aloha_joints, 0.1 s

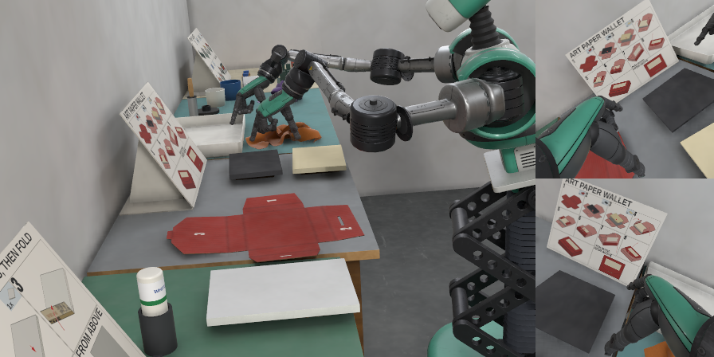R joints 94 31 -57 40 88 -67 -7, 746 -249 124, -7 34 -94, 97 26 2, 72, tips 15 -12 123, 15 106 124, 6 44 75, -10 40 66, -21 39 59. L joints 97 33 -72 98 54 -84 72, 612 50 152, 3 -16 -99, -99 -13 -1, 72, tips 15 12 123, 15 -106 124, 6 -44 75, -10 -40 66, -21 -39 60. Torso joints 166. Base. Camera 236 1759 618, 22 -92 -31, -98 -20 -8
[1.697, 0.572, -1.261, 1.714, 0.945, -1.466, 1.254, 0.75, 0.015, 0.012, 0.123, 0.015, -0.106, 0.124, 0.006, -0.044, 0.075, -0.010, -0.040, 0.066, -0.021, -0.039, 0.060, 1.637, 0.543, -0.988, 0.699, 1.535, -1.164, -0.130, 0.75, 0.015, -0.012, 0.123, 0.015, 0.106, 0.124, 0.006, 0.044, 0.075, -0.010, 0.040, 0.066, -0.021, 0.039, 0.059, 0.166, 0.000, 0.000, 0.000]

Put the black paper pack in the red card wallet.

[1.634, 0.509, -1.303, 1.597, 0.866, -1.331, 1.343, 0.75, 0.015, 0.012, 0.123, 0.016, -0.106, 0.124, 0.006, -0.044, 0.075, -0.010, -0.040, 0.066, -0.021, -0.039, 0.060, 1.598, 0.540, -0.995, 0.715, 1.525, -1.116, -0.122, 0.74, 0.015, -0.012, 0.123, 0.016, 0.106, 0.124, 0.006, 0.044, 0.075, -0.010, 0.040, 0.066, -0.022, 0.038, 0.060, 0.166, 0.000, 0.000, 0.000]
